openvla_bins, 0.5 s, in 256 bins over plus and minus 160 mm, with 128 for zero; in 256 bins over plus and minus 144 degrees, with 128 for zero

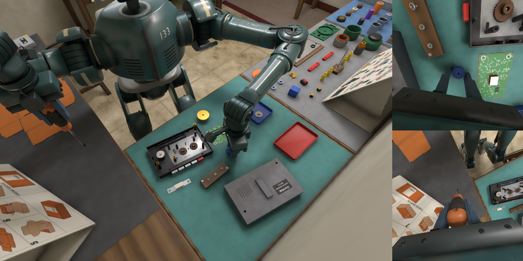R -358 -34 561, 4 54 84, 91 -37 19, 32. L 124 66 747, 5 57 82, -18 -80 57, 32. Base. Camera 676, -5 -56 -83

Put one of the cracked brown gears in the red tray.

128 128 128 128 128 128 1 126 111 103 128 128 128 74 128 128 128
